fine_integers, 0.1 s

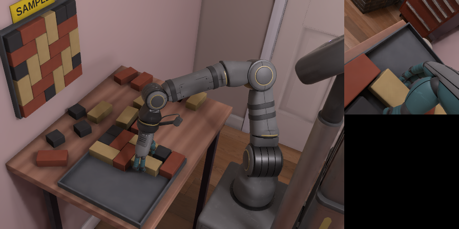R 369 168 39, 0 -30 -96, 0 96 -30, 50, tips 13 8 105, 18 71 105, 3 71 105. Base. Camera -24 886 940, 31 -69 -66, -88 -47 7
36897,16832,3858,-53,31044,-4688,5038,1279,800,10450,1811,7106,10524,339,7090,10498,0,0,0

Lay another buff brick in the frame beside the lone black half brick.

36884,15442,3931,-42,30990,-4881,5012,1281,734,10452,1806,7083,10525,343,7020,10496,14,0,2
